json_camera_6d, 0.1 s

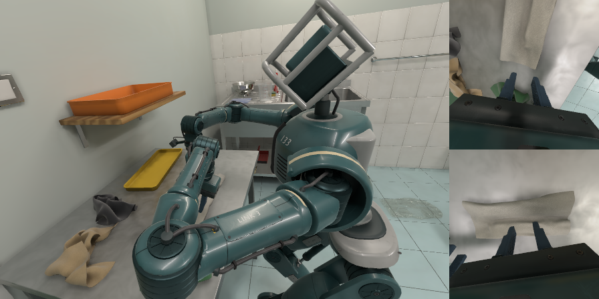R -100 103 797, 4 89 45, 9 -45 89, 36. L -92 174 648, -21 84 49, 94 31 -14, 32. Base. Camera 1330, -10 -90 -42
{"right": {"position": [-0.100, 0.103, 0.797], "rotation": [-0.995, -0.001, 0.100, 0.090, -0.452, 0.887], "gripper": 0.036}, "left": {"position": [-0.092, 0.174, 0.648], "rotation": [0.276, -0.434, 0.858, 0.939, 0.313, -0.144], "gripper": 0.032}, "base": [0.000, 0.000, 0.000]}

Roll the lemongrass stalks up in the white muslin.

{"right": {"position": [-0.105, 0.105, 0.797], "rotation": [-0.985, -0.012, 0.174, 0.162, -0.438, 0.884], "gripper": 0.036}, "left": {"position": [-0.094, 0.175, 0.642], "rotation": [0.271, -0.433, 0.860, 0.945, 0.290, -0.152], "gripper": 0.032}, "base": [0.000, 0.000, 0.000]}
